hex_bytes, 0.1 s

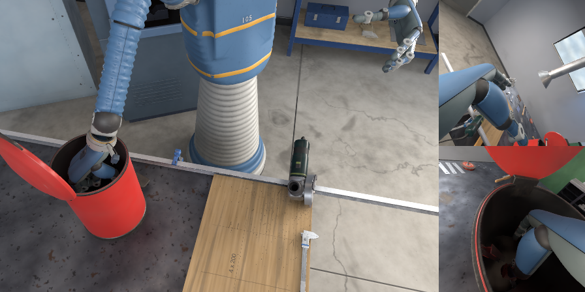R -410 1011 596, 20 98 -5, -95 18 -25, 58, tips 27 17 198, 27 131 199, 11 70 119, -18 65 106. L 512 608 936, -88 8 -46, -47 -25 85, 154, tips 26 17 196, 37 -167 199, 7 -168 200, -22 -169 194. Camera 2071, 0 78 62, 100 0 0

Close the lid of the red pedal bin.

8127D97438008008009FA800800800800800800800800800800800800800800800800800800000800800800800800800800800800800800800
